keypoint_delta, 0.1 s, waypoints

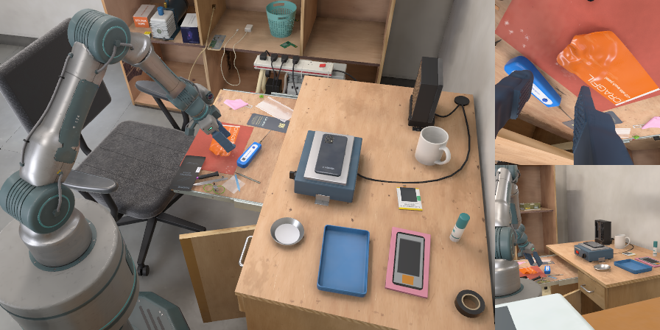R -133 1050 1147, 45 88 18, -31 -4 95, 53. Camera 1115, -4 72 69, 100 6 0

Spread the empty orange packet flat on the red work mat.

R498498482497503528466503514
